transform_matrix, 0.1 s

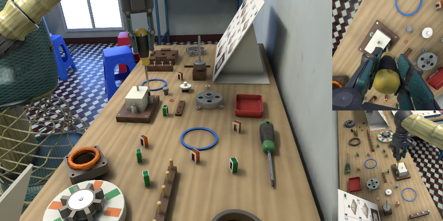R 599 -597 206, 1 -2 -100, 100 -2 1, 30. Camera 563 -1341 423, 10 86 -51, 98 -16 -8
matrix: 0.015 1.000 0.007 0.599 1.000 -0.015 -0.016 -0.597 -0.016 0.007 -1.000 0.206; gripper: 0.030

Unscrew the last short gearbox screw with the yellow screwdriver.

matrix: -0.448 0.894 0.013 0.598 0.894 0.448 -0.010 -0.597 -0.015 0.007 -1.000 0.205; gripper: 0.021
